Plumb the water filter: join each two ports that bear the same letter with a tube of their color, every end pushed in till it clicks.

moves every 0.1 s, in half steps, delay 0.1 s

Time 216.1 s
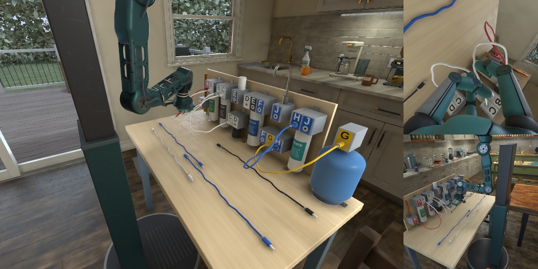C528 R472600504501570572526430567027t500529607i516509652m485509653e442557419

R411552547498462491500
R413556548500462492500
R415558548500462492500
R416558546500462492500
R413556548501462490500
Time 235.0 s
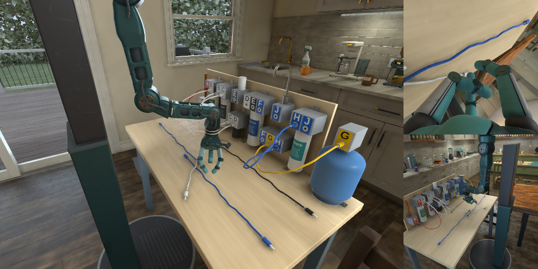C528 R503630410495572430495430428026t500529607i515509653m484509652e440558423

B447500500
B458500500
B473500500
hold
hold
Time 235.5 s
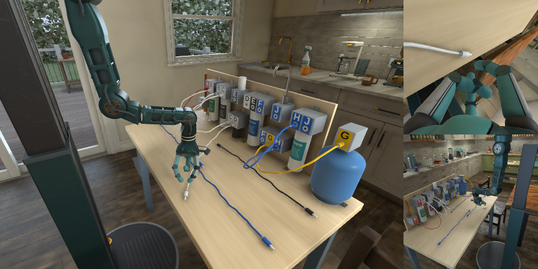C528 R483630397495572431495431428027t500529607i515509653m484509652e424558413

hold
hold
hold
hold
hold
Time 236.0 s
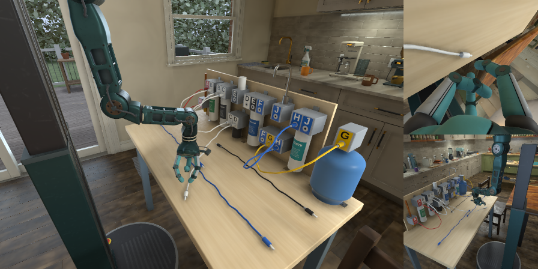C528 R484630398495572431495431428027t500529607i515509653m484509652e424558413

hold
hold
hold
hold
hold
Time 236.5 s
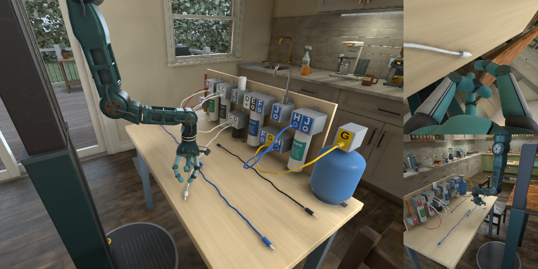C528 R484630398495572431495430428026t500529607i515509653m484509652e424558413

hold
hold
hold
R500504500
R500520492
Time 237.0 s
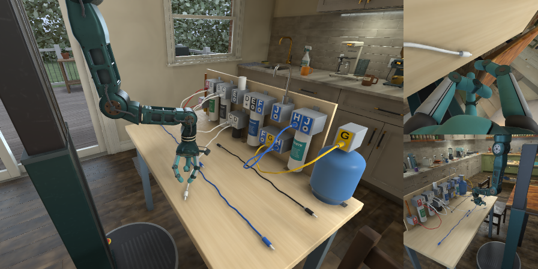C528 R484630398495572431495431428027t500529607i515509653m484509652e424558413

R500540485
R500550484
R501550488
R502540494
R501532496
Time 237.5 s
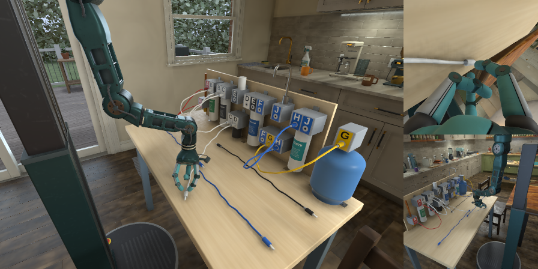C528 R484640395495572431495430428027t500529607i515509653m484509652e428557413

R501518498
hold
hold
Ri501500499
hold
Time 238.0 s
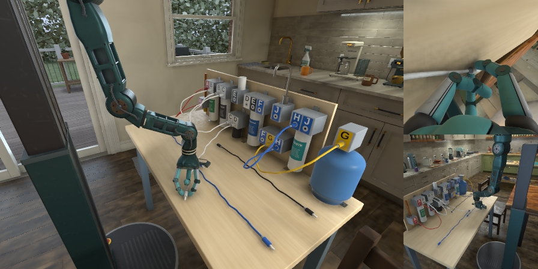C528 R484643395495572431495430428027t500529607i515509653m484509652e430557413

Ri502501499m507496500
Ri485491495m501500500
Ri481489491m513492496
Ri480488489m524486484
Ri477487483
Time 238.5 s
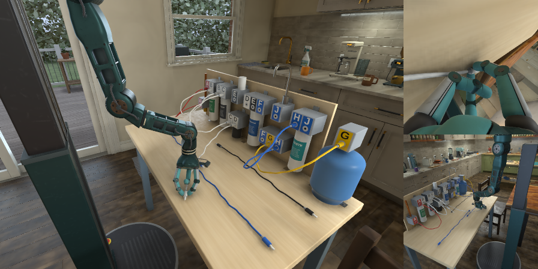C528 R485643395495572431495430428022t500529607i511506651m485509654e430557413

hold
Ri477487483
hold
hold
hold
hold
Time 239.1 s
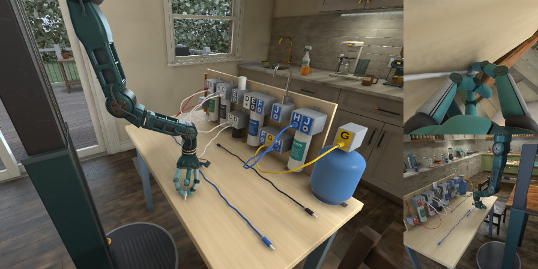C528 R484643394495572431495430428022t500529607i511506651m486508653e430557413

R501474502500498500500
R506444510500494500500
R521430524500480500500
R533436540500468500500
R541440548500462500500
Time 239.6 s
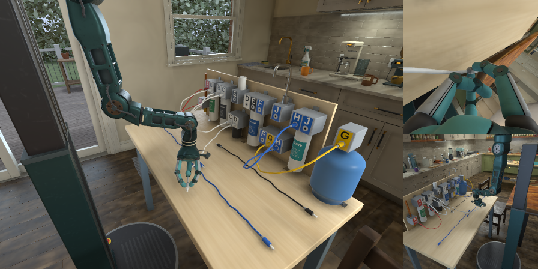C528 R488631399504572431504431428021t500529607i510506651m486508653e425558413

R543442550500462500500
R545444551500460500500
R545444551500460500500
R543448549500460500500
R543452549502462501500
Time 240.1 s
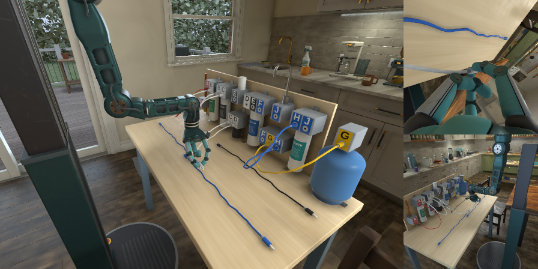C528 R500617412528572437529431434021t500529607i510506651m486508653e427558415

R543458550501462502500
R545464551500460500500
R545472551500460500500
R546476553500460500500
R546482553500462500500
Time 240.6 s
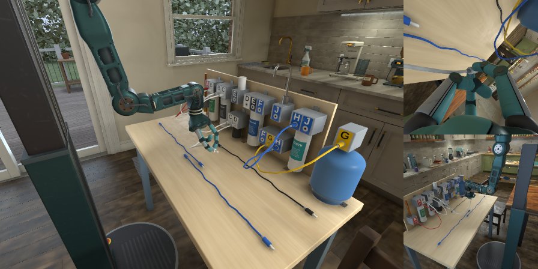C528 R513607428550572452552431450021t500529607i510506651m486508653e433557418

R546486553500462500500
R546490553502460501500
R546490553502460501500
R544490553500460500500
R542486552500460500500
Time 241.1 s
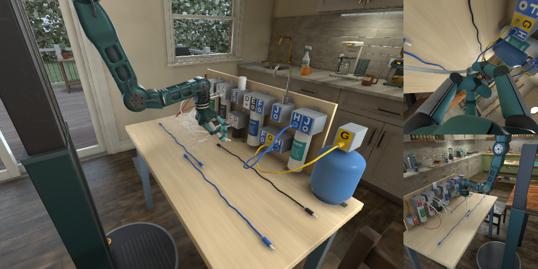C528 R524605440562573470565431468021t500529607i510506651m486508653e441554423

R539480549500460500500
R535474548501460502500
R533470548501460502500
R532466545499460502500
R528462544500460500500
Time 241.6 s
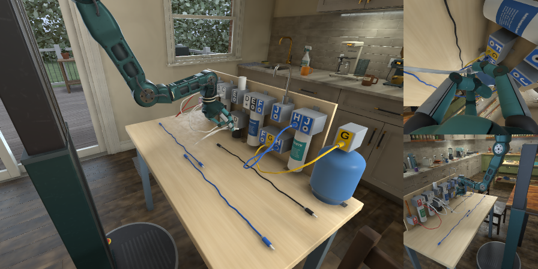C528 R534598454567574494573432493021t500529607i510506651m486508653e449551427

R526456544500462500500
R524454543499462502500
R526452544499460502500
R526454544499460502500
R524454543499462502500
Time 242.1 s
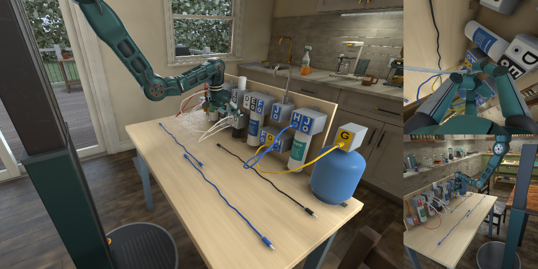C528 R541586467564574520571433522021t500529607i510506651m486508653e457546431

R522458541499464502500
R519462536499468502500
R516470527500474500500
R511478520500482500500
R506488510500490500500
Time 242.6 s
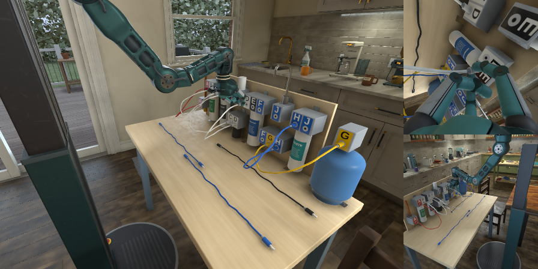C528 R544578475557575533565434538021t500529607i510506651m486508653e465541434

R503494505
R501498502500498500500
hold
hold
hold
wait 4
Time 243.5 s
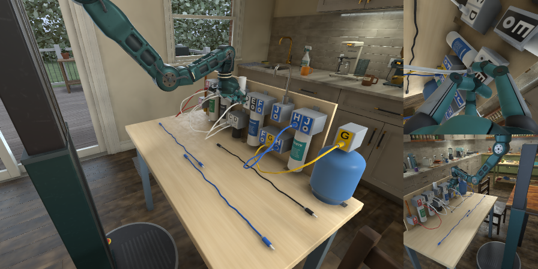C528 R545577476556575534564434539021t500529607i510506651m486508653e466540435

R498506506500504500500
R499516512500506500500
R497524518500508500500
R499524518500508500500
R502520517500508500500
R505514514
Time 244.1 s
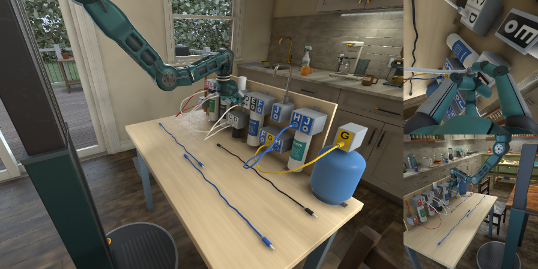C528 R545582479558575531566434535021t500529607i510506651m486508653e466540437

R506508510
R509502506
R511498507
R511498507
R509500506
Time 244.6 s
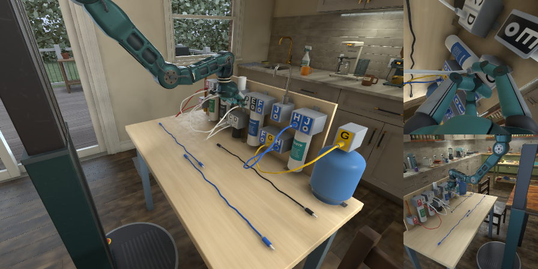C528 R547583481559575530566434535021t500529607i510506651m486508653e467538439

R507500504
hold
hold
R500500500
hold
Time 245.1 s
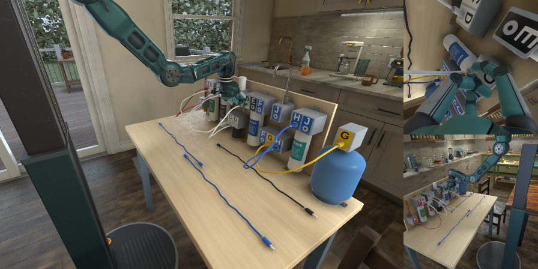C528 R548583482559575530566434535021t500529607i510506651m486508653e468537439

R502500501
R509500504
R516500508
R522500512
R523500514
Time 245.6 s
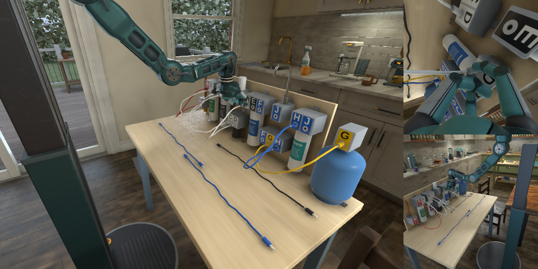C528 R549583483559575530567434535021t500529607i510506651m486508653e470534440

R525498515
R529498516
R525498515
R523496514
R523498514
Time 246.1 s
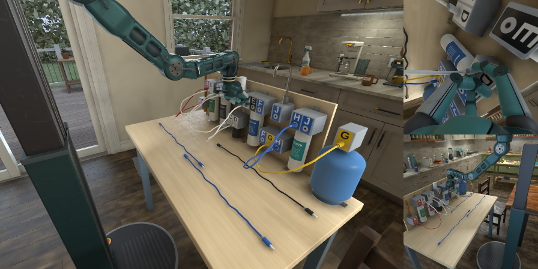C528 R551583484558576530567435535021t500529607i510506650m486508652e473531442

R521500516
R521502514
R522504510
R523502508
R525500509
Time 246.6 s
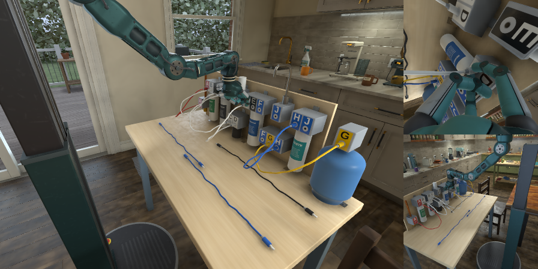C528 R551583484558576530567435535021t500529607i510506650m486508652e473531442

R522500510
hold
R514500508
R507500504
R502500501
